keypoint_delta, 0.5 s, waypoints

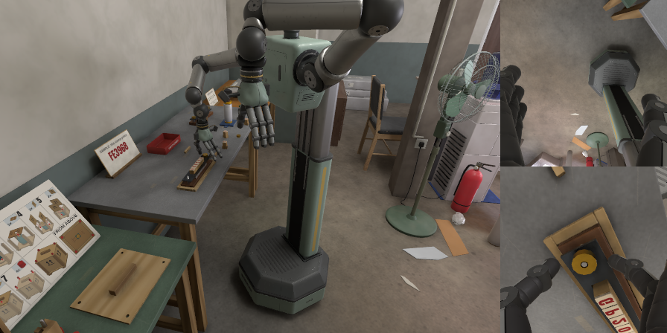R -240 693 1336, -1 100 0, 80 1 -61, 53, tips 0 -36 144, 23 96 135, 0 35 146, -23 97 134. L 2 326 762, 0 100 0, -45 0 89, 126, tips 0 76 145, 23 -74 147, 0 -74 147, -23 -74 147. Base. Camera 757, 0 50 87, 100 0 0

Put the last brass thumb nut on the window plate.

R507484515491499502509499497t500495500i500507495m500504500r500506495 L500500500500500500500500500 B500500500
